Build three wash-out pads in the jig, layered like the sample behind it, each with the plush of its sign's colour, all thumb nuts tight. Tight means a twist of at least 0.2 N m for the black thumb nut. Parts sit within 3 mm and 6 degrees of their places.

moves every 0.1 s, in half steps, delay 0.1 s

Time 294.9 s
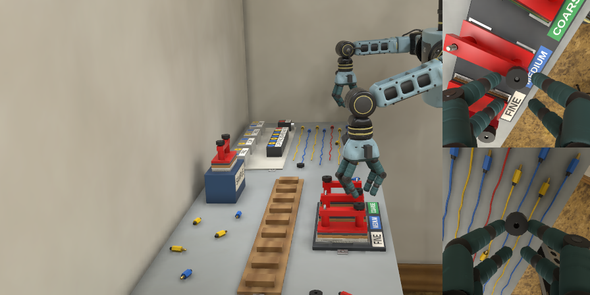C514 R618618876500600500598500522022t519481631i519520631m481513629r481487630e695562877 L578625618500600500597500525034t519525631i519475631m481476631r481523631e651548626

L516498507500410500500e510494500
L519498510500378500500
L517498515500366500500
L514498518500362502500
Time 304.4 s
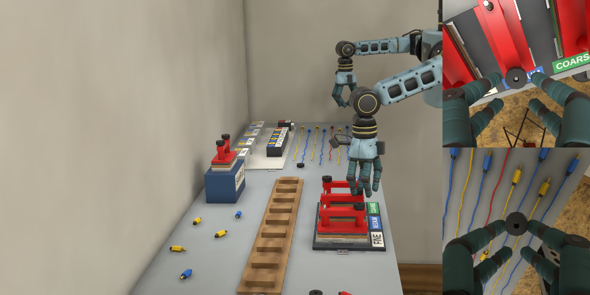C514 R618618876500600500598500522022t519481631i519520631m481513629r481487630e695562877 L581625621500600500544500590033t519525631i519475631m481476631r481524631e654545626

L501500522500366500500
L500500518500390500500
L500500510500432500500
L501498504
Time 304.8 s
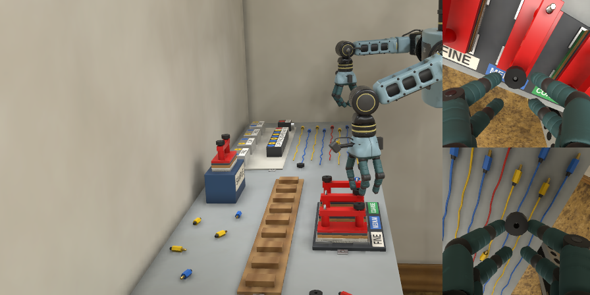C514 R618618876500600500598500522022t519481631i519520631m481513629r481487630e695562877 L581625624500600500468500595033t519525631i519475631m481476631r481524631e653544627

hold
hold
hold
Lt499489499i500512500m500511500r500489500
L502500500t499492498i500510498m500510498r500490498
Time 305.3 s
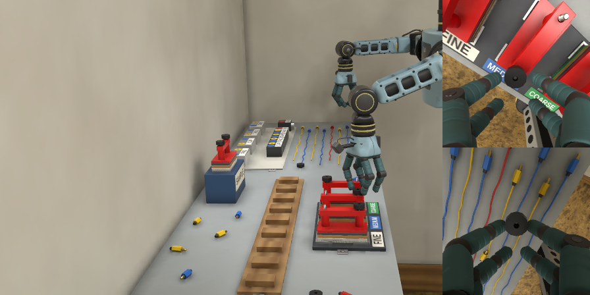C514 R618618876500600500598500522022t519481631i519520631m481513629r481487630e695562877 L581625625500600500457500590033t519524631i519475631m481476631r481524631e653543627

Lt500495500i500503500m500503500r500496500
L504502499t500501500i500499500m500504500r500495500
hold
hold
Lt500493498i500510497m500507498r500493497
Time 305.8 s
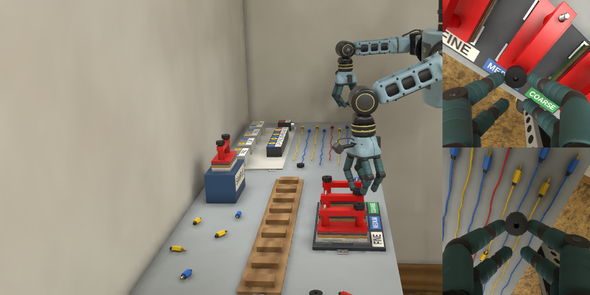C514 R618618876500600500598500522022t519481631i519520631m481513629r481487630e695562877 L581625625500600500457500590025t519520631i519478631m481484631r481515631e653543627

L504500497502504500500t500482493i500526489m500522489r500478489
L505500493502528500500t500473487i500539478m500534478r500466478
L504500489500554500500t500472485i500540475m500531477r500469477
L503500487500572502500t500474487i500538477m500526482r500474482
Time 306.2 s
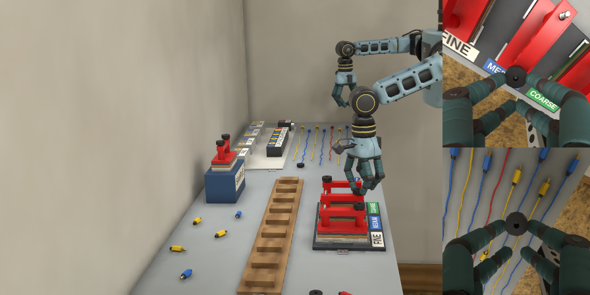C514 R618618876500600500598500522022t519481631i519520631m481513629r481487630e695562877 L582626625500600501461500592020t519517630i519481631m481494627r481505627e653543627

L502500489500570502500i500539476m500527481r500474481
L498500492500550500500t500474487i500541474m500528480r500472480
hold
hold
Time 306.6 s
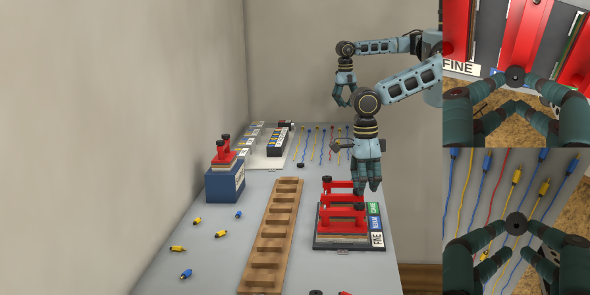C514 R618618876500600500598500522022t519481631i519520631m481513629r481487630e695562877 L582626623500600501498499600018t519516629i519482631m481495627r481504627e654544627

L502498500
hold
Lt499480491i500532483m500522486r500478486
Lt500493498i500512496m500508496r500492496
Lt500501500i500499500m500499500r500501500
Lt500503500i500497500m500497500r500503500
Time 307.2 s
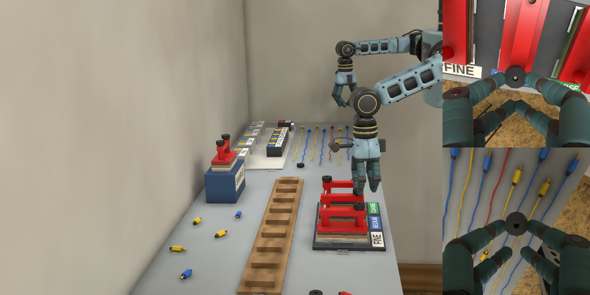C514 R618618876500600500598500522022t519481631i519520631m481513629r481487630e695562877 L582626623500600500501500600019t520517630i519481631m481494627r481505627e654544627

Lt500505500i500495500m500495500r500505500
Lt499508500i500493500m500488502r500514502
Lt499508501m500486503r500515503
Lt499503501i500498500m500488503r500514503
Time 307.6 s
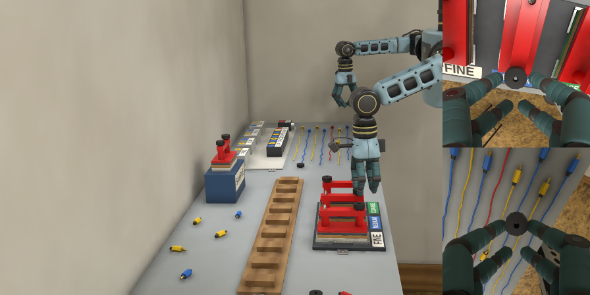C514 R618618876500600500598500522022t519481631i519520631m481513629r481487630e695562877 L582626623500600500502500600032t519523630i519475631m481486628r481513628e654544627

Lm500492502r500509502
Lm500495501
hold
Lr500502500
hold
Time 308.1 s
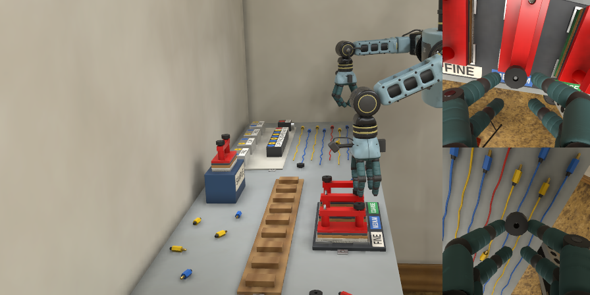C514 R618618876500600500598500522022t519481631i519520631m481513629r481487630e695562877 L582626623500600500502500600034t519525631i519474631m481476631r481524631e654544627

hold
L502496502
L500476510500498502500
L497456527500492502500e510494500
L490452561500482500500
L486464597500472500500
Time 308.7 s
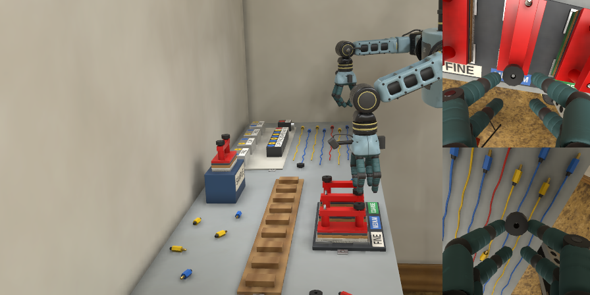C514 R618618876500600500598500522022t519481631i519520631m481513629r481487630e695562877 L582623624500600500500500600034t519525631i519474631m481475631r481525631e655543627

L482484620500464500500
L480494629500460500500
L480498631502460500500
L480498631502460500500
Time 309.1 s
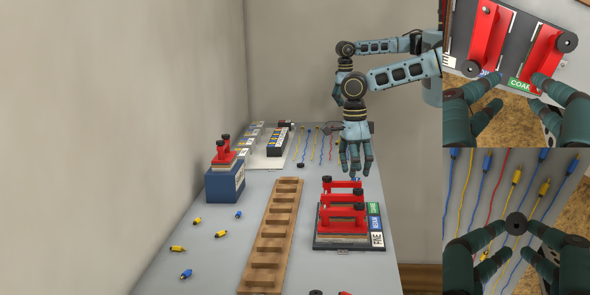C514 R618618876500600500598500522022t519481631i519520631m481513629r481487630e695562877 L579618643500600500481500598034t519525631i519474631m481475631r481525631e652546626

L480500631502460500500
L480500631502460500500
L478500631500460502500
L478498631500460502500
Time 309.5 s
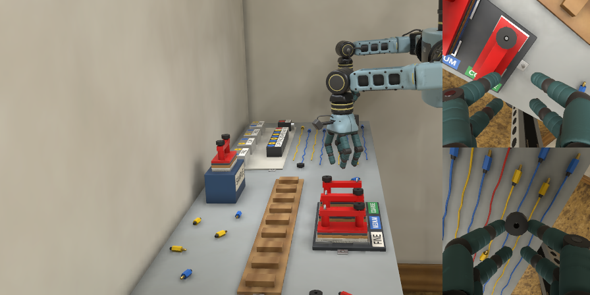C514 R618618876500600500598500522022t519481631i519520631m481513629r481487630e695562877 L575618665500600500459500591034t519525631i519474631m481475631r481525631e641560628

L478498631500460502500
L480498631502460500500
L481500633502460500500e412558578
L483500632502460500500e412528580
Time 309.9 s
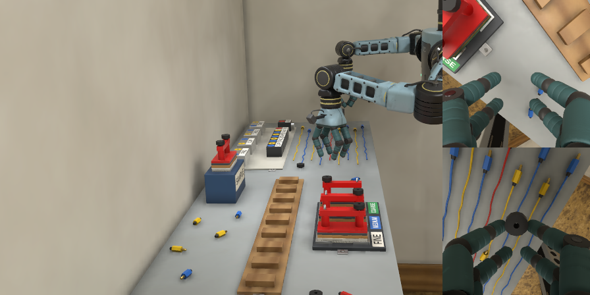C514 R618618876500600500598500522022t519481631i519520631m481513629r481487630e695562877 L571618688500600500438500578034t519525631i519474631m481475631r481525631e626578637

L480498631500460500500e416502577
L480498631500460502500e419484580
L480498629500460502500e424480585
L482498628502462502500e431482592
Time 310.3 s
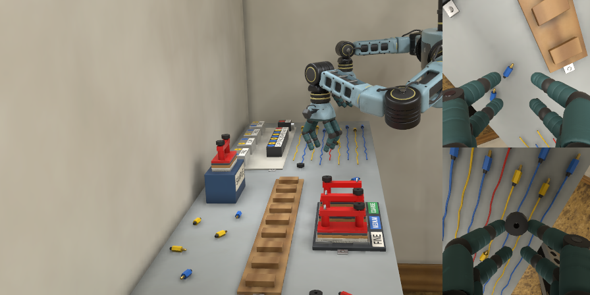C514 R618618876500600500598500522022t519481631i519520631m481513629r481487630e695562877 L567618711500600500421500561034t519525631i519474631m481475631r481525631e611581651

L482498628502460500500e439484599
L480500629502460500500
L480502629502460502500
L480506629502460502500
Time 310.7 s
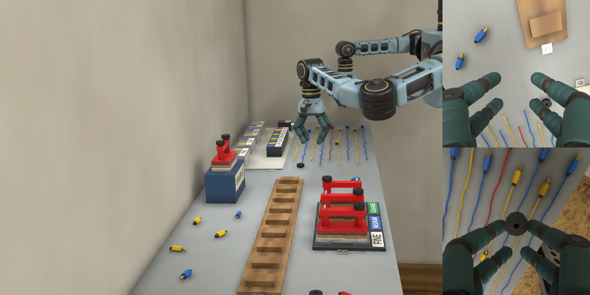C514 R618618877500600500598500522022t519481631i519520631m481513629r481487630e695562877 L564618734500600499409501541034t519525631i519474631m481475631r481525631e600578668

L480514627502462502500
L481528623502462502500
L484554610502466502500
L486576591502472502500
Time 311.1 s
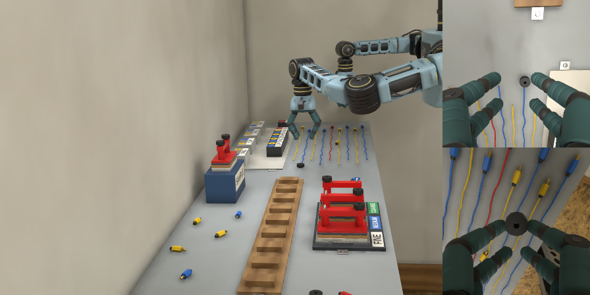C514 R618618877500600500598500522022t519481631i519520631m481513629r481487630e695562877 L560620756500600499402501519034t519525631i519474631m481475631r481525631e595577690

L492584559502480502500
L494576530
L500550508
hold
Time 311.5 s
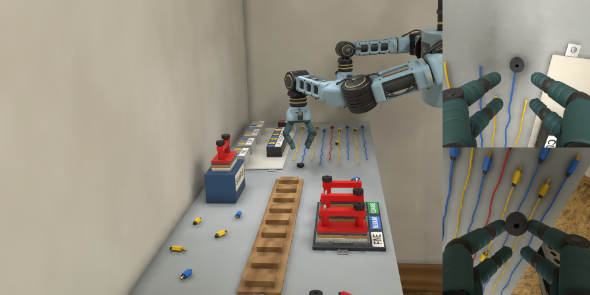C514 R618618877500600500598500522022t519481631i519520631m481513629r481487630e695562877 L558632770500600499400500506034t519525631i519474631m481475631r481525631e597580704

hold
hold
L502500498
L502504498
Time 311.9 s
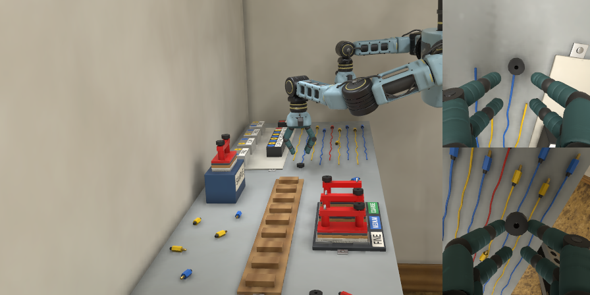C514 R618618877500600500598500522022t519481631i519520631m481513629r481487630e695562877 L558636770500600500400500505034t519525631i519474631m481475631r481525631e597581704

L502528500
L502554500
L502564500502498500500
L502556500
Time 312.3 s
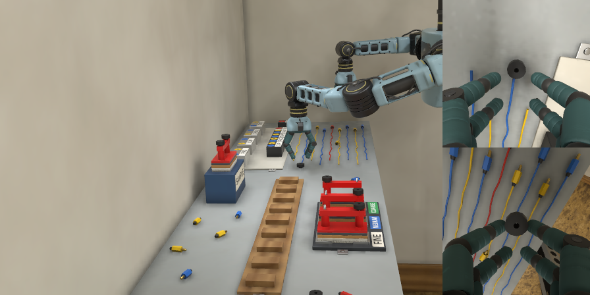C514 R618618877500600500598500522022t519481631i519520631m481513629r481487630e695562877 L558641770500600500400500505034t519525631i519474631m481475631r481525631e598583704

L502534500
L502516498
hold
hold
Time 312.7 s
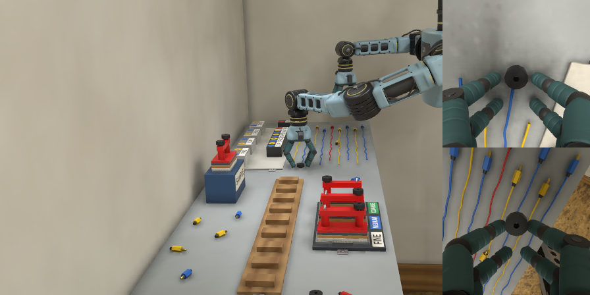C514 R618618877500600500598500522022t519481631i519520631m481513629r481487630e695562877 L558647770500600501400500505034t519525631i519474631m481475631r481525631e599586706

Lt500495500i500505500m500505500r500496500
hold
Lr500496500
L504500497t500495500i500505500m500505500r500496500
Li500505500r500496500
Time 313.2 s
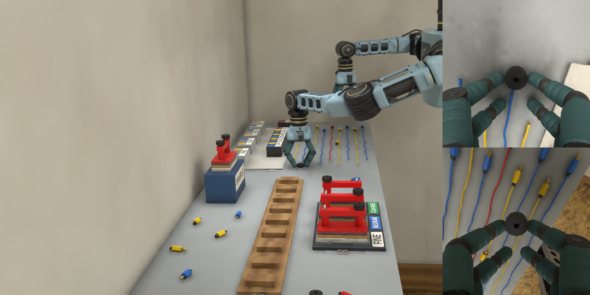C514 R618618877500600500598500522022t519481631i519520631m481513629r481487630e695562877 L558647770500600501400500504026t519520631i519479631m481480631r481521631e599586705

Lt500495499i500508498m500508498r500492498
Lt500484493i500524489m500523489r500477490
Lt500476488i500536480m500534480r500466481
Lt500480490i500531484m500525486r500475486
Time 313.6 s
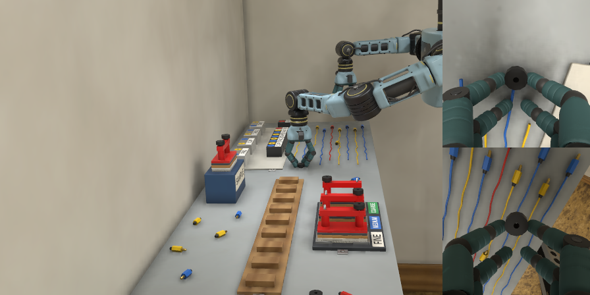C514 R618618877500600500598500522022t519481631i519520631m481513629r481487630e695562877 L558648770500600500400500504019t519517630i519482630m481493627r481508627e599586705

L501494496t500482493i500528487m500514493r500486493
L504474489500490500500t500485494i500525489m500510495r500489495
L508448480500476500500t500486495i500523490m500509496r500491496
L516426458500450500500t500487496i500521492m500507497r500493497
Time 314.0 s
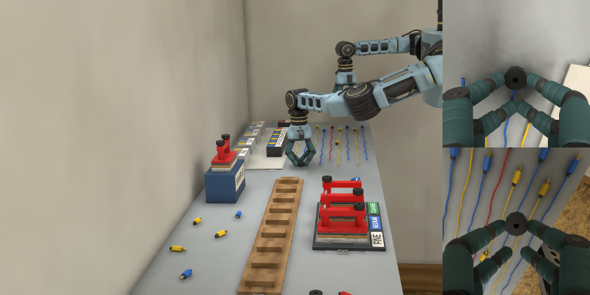C514 R618618877500600500598500522022t519481631i519520631m481513629r481487630e695562877 L558645769500600501400500502019t519517630i519482631m481495626r481506626e599586705

L524414438500424500500t500489497i500519493m500505498r500494498
L529414422500406500500t500490497i500518494m500504499r500496499
L532418418500398498500t500491497i500515494m500502499r500498499
L531422416500396498500t500493498i500512496m500499500r500501500e502490422
